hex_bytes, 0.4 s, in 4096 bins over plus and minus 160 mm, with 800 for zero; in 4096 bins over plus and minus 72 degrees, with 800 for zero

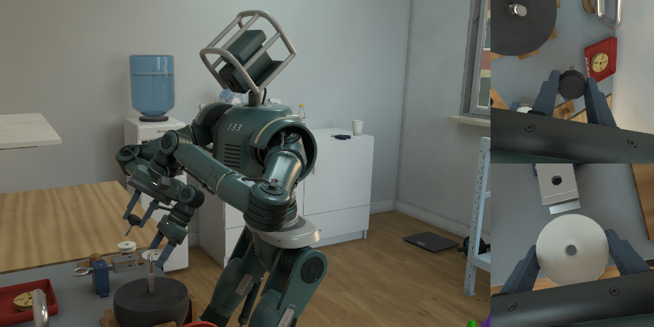R -263 611 1384, -51 82 -25, -45 -1 89, 79. L -267 411 1163, -50 87 -7, -87 -50 -1, 32. Base. Camera 679, 0 23 97, 100 -1 0

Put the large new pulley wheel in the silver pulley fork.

8497F483A80080080068B800800800800800800D04800800800
